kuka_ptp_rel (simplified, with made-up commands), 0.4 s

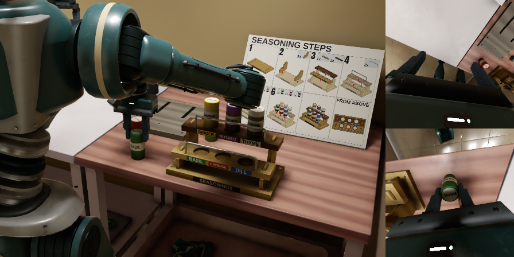R joints 53 52 -74 133 -116 94 85, 306 -173 890, 0 0 -100, 15 99 0, 39. L joints 109 28 -94 88 -74 95 -120, 484 111 1119, 0 0 -100, 0 -100 0, 110. Torso joints 429. Base. Camera -719 -487 1446, 88 14 -45, 16 -99 2

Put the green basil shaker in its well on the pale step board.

R: PTP_REL {A1 3.81, A2 2.66, A3 4.82, A4 3.83, A5 8.07, A6 3.95, A7 1.81}
R: GRIP(33.8)
L: PTP_REL {A1 0.02, A2 -0.02, A3 0.01, A4 0.05, A5 0.00, A6 0.00, A7 0.07}
